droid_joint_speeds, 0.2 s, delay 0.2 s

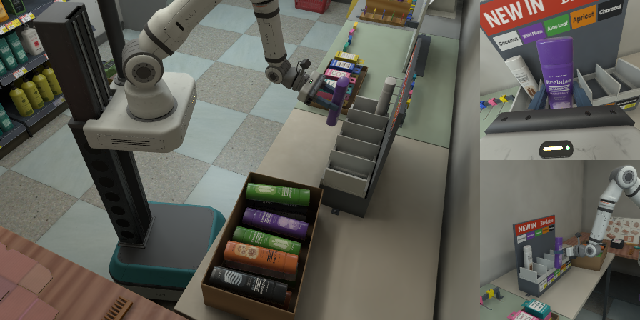R joints -20 44 122 46 -66 0, 664 66 231, 90 -37 -25, -41 -90 -16, 48. Torso joints 608. Base. Camera 456 -936 937, -8 70 -71, 99 11 -1

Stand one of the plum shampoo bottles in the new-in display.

[-0.05, 0.10, -0.11, -0.06, -0.09, -0.24, 0.61, 0.000, 0.000, 0.000, 0.00]
